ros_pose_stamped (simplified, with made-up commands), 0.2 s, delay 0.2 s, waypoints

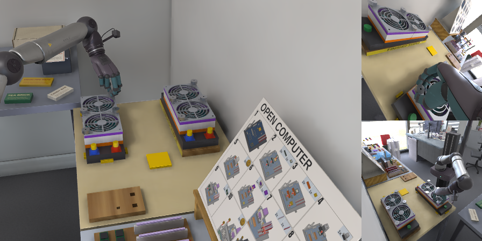R 595 324 98, 1 -1 -100, 26 -96 1, 17, tips 15 30 124, 24 62 124, 6 63 125, -10 43 56, -22 41 51. Base. Camera 246 -1001 848, 36 76 -54, 91 -41 2
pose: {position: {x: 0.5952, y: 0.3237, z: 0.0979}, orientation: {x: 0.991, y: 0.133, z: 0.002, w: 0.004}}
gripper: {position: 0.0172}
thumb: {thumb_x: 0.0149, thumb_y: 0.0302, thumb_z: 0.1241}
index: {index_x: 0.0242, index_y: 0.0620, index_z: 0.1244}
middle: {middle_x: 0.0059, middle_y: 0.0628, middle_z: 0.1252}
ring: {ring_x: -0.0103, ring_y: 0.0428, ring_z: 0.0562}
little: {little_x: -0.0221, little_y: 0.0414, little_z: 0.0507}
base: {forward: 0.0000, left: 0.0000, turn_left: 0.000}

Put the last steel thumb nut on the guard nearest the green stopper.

pose: {position: {x: 0.5946, y: 0.3239, z: 0.0989}, orientation: {x: 0.987, y: 0.159, z: 0.001, w: 0.002}}
gripper: {position: 0.0187}
thumb: {thumb_x: 0.0149, thumb_y: 0.0286, thumb_z: 0.1241}
index: {index_x: 0.0242, index_y: 0.0635, index_z: 0.1244}
middle: {middle_x: 0.0059, middle_y: 0.0643, middle_z: 0.1253}
ring: {ring_x: -0.0096, ring_y: 0.0414, ring_z: 0.0574}
little: {little_x: -0.0215, little_y: 0.0414, little_z: 0.0511}
base: {forward: -0.0004, left: 0.0000, turn_left: 0.000}
